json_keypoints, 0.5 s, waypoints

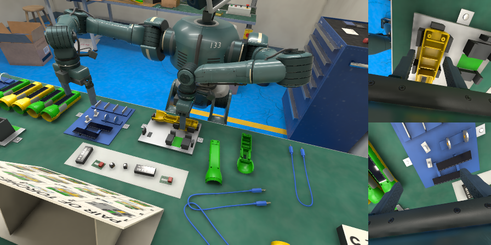R 413 -361 129, 0 -1 -100, 16 99 -1, 110. L 318 10 39, 0 0 -100, 100 0 0, 54. Base. Camera 894 137 571, -72 -16 -67, -27 96 6
{"right": {"points": [413.8, -359.7, 249.4, 402.9, -425.1, 130.2, 423.8, -296.9, 128.7]}, "left": {"points": [317.3, 10.0, 158.7, 354.6, 10.3, 38.8, 280.6, 10.3, 38.6]}, "base": [0.0, 0.0, 0.000]}

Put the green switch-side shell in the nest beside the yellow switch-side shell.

{"left": {"points": [319.4, 39.3, 208.3, 356.0, 46.8, 88.4, 283.3, 32.5, 88.2]}}
